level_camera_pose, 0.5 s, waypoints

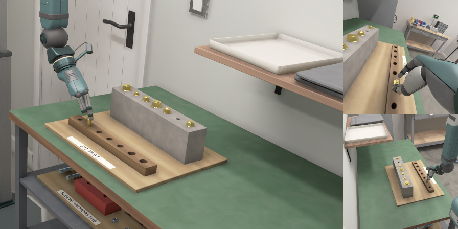R -172 580 1395, 35 93 12, 31 0 -95, 13, tips 16 27 124, 15 66 125, 6 43 74. Base. Camera 657, 4 37 93, 99 -11 0
R457645599535593512531500405013t500500500i500500500m500500500 B500500500

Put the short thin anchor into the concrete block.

R457646599535593511531500405002t499507500i500490500
